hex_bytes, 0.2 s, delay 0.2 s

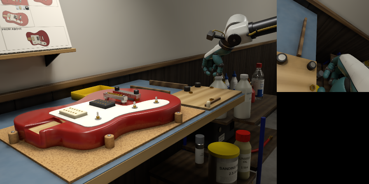R 291 203 1040, 0 100 0, -42 0 91, 10, tips 18 29 106, 18 65 108, 6 43 74, -10 40 66, -21 39 59. Base. Camera 258, -1 24 97, 100 4 0

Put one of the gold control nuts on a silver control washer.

8017FF84F81B7EF823E54800800800800800800800800800800800800800800800800800800
